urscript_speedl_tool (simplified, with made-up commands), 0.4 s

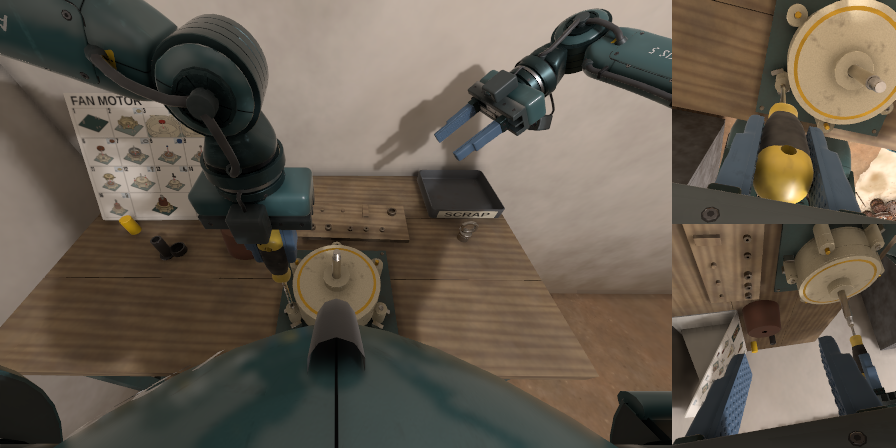R 205 236 400, -72 66 -20, 26 -1 -97, 52. L -80 270 190, 0 100 2, 100 0 -1, 31. Base. Head 0 49. Camera 491, 0 75 66, 100 0 0

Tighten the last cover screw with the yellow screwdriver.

right: speedl(in_tool([0.000, 0.000, 0.000, 0.00, 0.00, 0.00]), a=5)
right: rq_move(134)
left: speedl(in_tool([0.006, 0.012, 0.002, -0.09, -0.01, 2.23]), a=5)
left: rq_move(254)
set_base([0.000, 0.000, 0.000])
set_head([0.00, 0.00])
